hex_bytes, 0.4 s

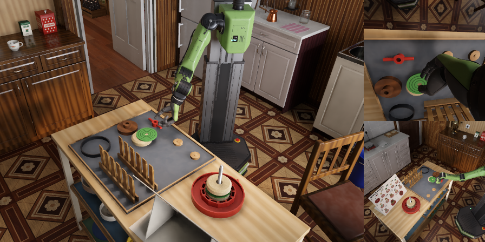R -85 980 1331, -87 46 -15, 48 87 -9, 22, tips 15 28 124, 24 65 126, 6 65 125, -10 40 66. Base. Camera 1093, 2 59 80, 100 -3 0

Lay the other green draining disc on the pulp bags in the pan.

7A48E081D7BB5F553DC4D800800800800800800800800800800800800800800800
